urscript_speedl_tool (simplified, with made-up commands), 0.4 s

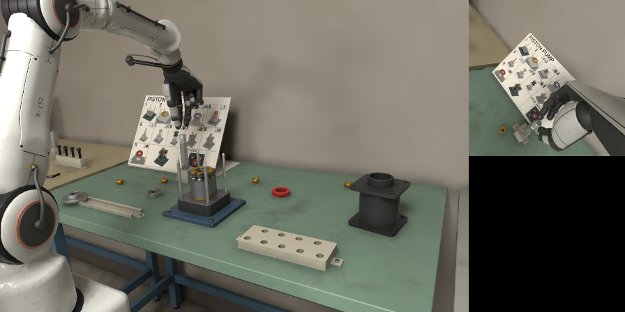R -191 220 1196, 0 100 -2, 20 1 98, 26, tips 21 43 176, 34 90 178, 9 91 178, -14 57 94, -30 55 85. Base. Camera 432, -2 28 96, 100 5 0

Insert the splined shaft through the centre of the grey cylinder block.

speedl(in_tool([0.003, 0.008, 0.020, -0.01, 0.00, 0.00]), a=5)
rq_move(206)
set_thumb([0.000, 0.000, 0.000])
set_index([0.000, 0.000, 0.000])
set_middle([0.000, 0.000, 0.000])
set_ring([0.000, 0.000, 0.000])
set_little([0.000, 0.000, 0.000])
set_base([0.000, 0.000, 0.000])
